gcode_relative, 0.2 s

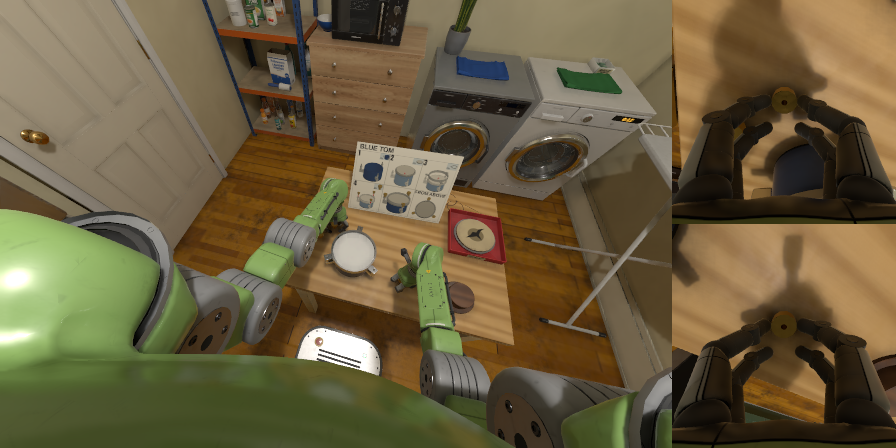R 400 -171 781, 0 0 -100, 54 -84 0, 27, tips 18 -21 147, 18 22 146, -18 21 147, -18 -22 146. L 569 150 782, 0 0 -100, 36 -93 0, 27, tips 19 21 147, 18 -22 147, -18 -21 146, -18 21 147. Base. Camera 98 17 1632, 49 13 -86, 26 -97 0

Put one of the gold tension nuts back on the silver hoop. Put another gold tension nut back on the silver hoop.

T1 G91 G1 X0.0 Y0.0 Z0.0 A0.0 B0.0 C0.0 S9.2
T1 M100 (thumb) 0.0 3.7 0.0
T1 M100 (index) 0.0 -3.1 0.0
T1 M100 (middle) 0.0 -2.7 0.0
T1 M100 (ring) 0.0 3.1 0.0
T2 G91 G1 X0.0 Y0.0 Z0.0 A0.0 B0.0 C0.0 S9.0
T2 M100 (thumb) 0.0 -3.7 0.0
T2 M100 (index) 0.0 3.1 0.0
T2 M100 (middle) 0.0 3.1 0.0
T2 M100 (ring) 0.0 -3.1 0.0
